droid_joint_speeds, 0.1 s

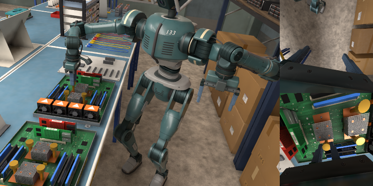R joints 69 57 -70 105 -101 96 -76, 448 -277 75, 0 -1 -100, 85 53 0, 24. L joints 96 85 -75 114 -81 109 -134, 351 408 219, 0 0 -100, -26 97 0, 110. Torso joints 371. Base. Camera 1183 567 679, -74 -44 -50, -57 81 12

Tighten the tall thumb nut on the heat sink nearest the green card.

[-0.10, 0.00, 0.11, 0.06, -0.09, 0.03, 2.14, 1.00, 0.00, 0.00, 0.00, 0.00, 0.00, 0.00, 0.00, 0.00, 0.000, 0.000, 0.000, 0.00]
